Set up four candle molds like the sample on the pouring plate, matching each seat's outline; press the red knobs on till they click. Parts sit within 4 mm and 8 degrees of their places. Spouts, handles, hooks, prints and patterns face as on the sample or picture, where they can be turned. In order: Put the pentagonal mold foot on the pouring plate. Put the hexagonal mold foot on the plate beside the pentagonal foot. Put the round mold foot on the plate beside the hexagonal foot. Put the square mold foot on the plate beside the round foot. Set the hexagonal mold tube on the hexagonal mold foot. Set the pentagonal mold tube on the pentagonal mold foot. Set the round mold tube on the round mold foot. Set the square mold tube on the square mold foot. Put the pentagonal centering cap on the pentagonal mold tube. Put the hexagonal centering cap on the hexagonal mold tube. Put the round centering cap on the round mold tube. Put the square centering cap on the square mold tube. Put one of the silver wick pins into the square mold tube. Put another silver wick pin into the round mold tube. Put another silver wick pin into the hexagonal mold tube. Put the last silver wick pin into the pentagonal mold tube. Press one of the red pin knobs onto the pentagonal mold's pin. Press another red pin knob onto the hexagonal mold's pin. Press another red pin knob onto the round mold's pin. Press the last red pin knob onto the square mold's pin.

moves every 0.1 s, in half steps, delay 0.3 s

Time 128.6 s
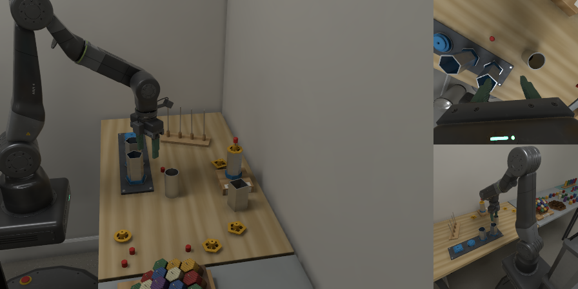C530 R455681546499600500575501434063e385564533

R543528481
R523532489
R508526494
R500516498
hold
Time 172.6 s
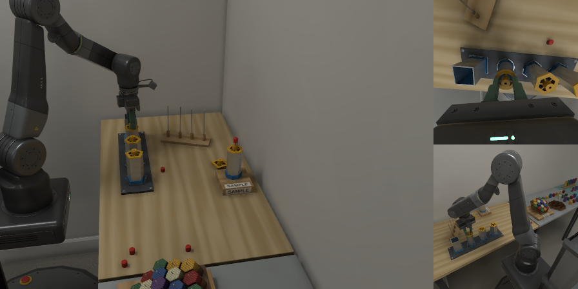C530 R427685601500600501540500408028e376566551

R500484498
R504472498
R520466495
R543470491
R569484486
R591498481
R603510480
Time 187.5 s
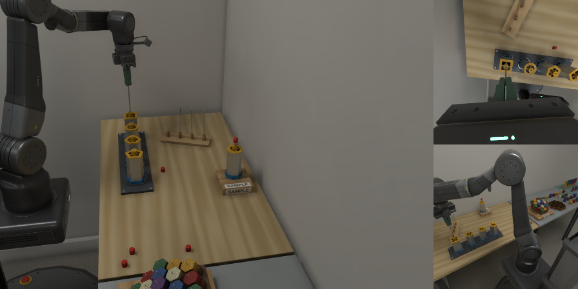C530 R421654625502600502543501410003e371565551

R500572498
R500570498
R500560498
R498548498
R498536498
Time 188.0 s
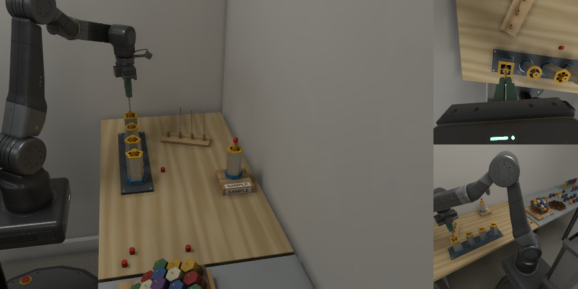C530 R421669624502600501543500410003e373568557

R498528496
R500522498
R500514498
R500506498
R500506498500500500513
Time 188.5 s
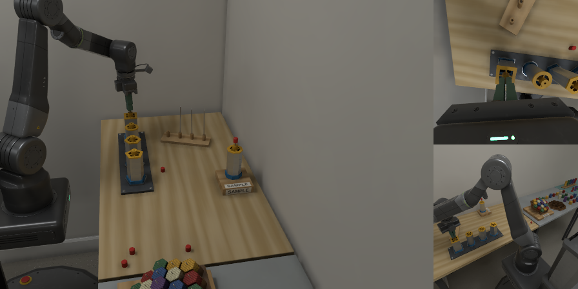C530 R421681624502600502543501410003e375570562

R500502498
R500496498
hold
hold
hold
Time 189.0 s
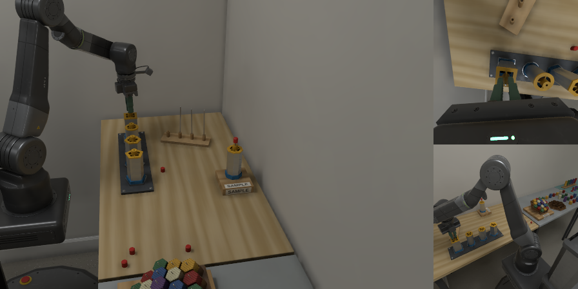C530 R421681625502600502543501410016e375570562

hold
hold
hold
R498490498500500500506
R498476498
R504464498
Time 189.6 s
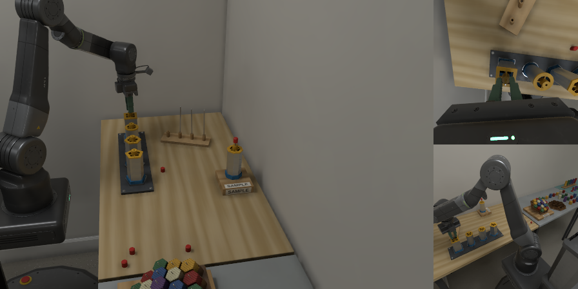C530 R421681625502600502543501410016e375570562

R510458499
R532462502
R562468508
R587478511498500502500
R601486512
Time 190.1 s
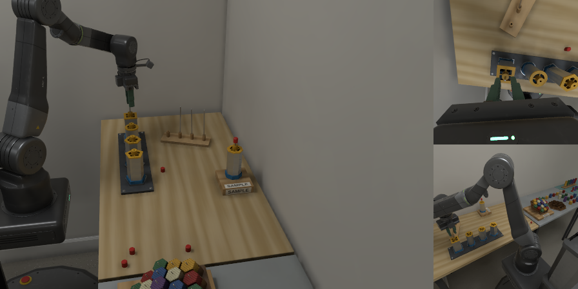C530 R424672625502600502543501410022e375568559

R607490512
R608492510500500500500
R604498510500500502500
R595504512
R578510509
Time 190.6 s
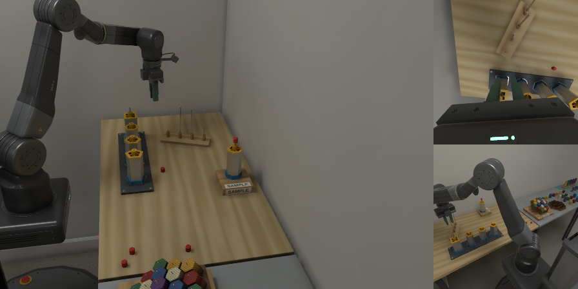C530 R451668629501600501543500410022e389576567

R552518505
R528522502
R510520499
R502514498500500500500
hold
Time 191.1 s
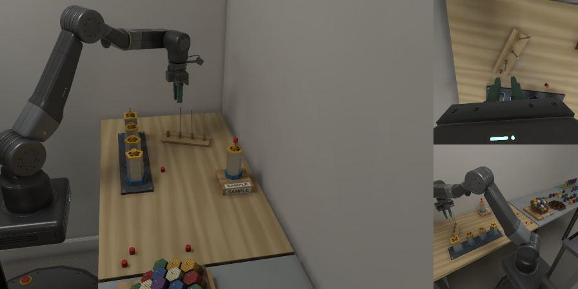C530 R469672631500600500543500410022e401585574

hold
hold
R500504498
R504518500
R506530502
R502534500
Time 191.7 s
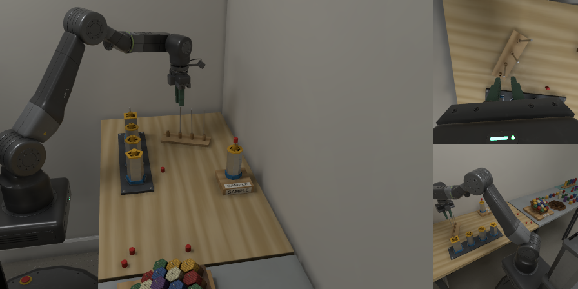C530 R469674631500600500543500410022e402586575

R498526498500500498478
R498512498
R498502498500500500500
hold
hold
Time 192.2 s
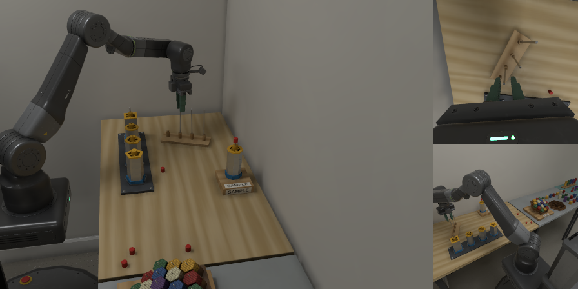C530 R470682632500600500543500410022e404588577

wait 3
R498492498
R498480498
R498462498
R498444498
R488438491
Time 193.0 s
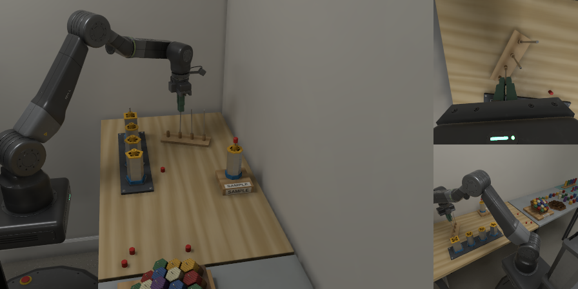C530 R470681632500600500543500410003e403588577

R471440478
R454444465500500498500
R439442454
R429444450500500498500
R425446447
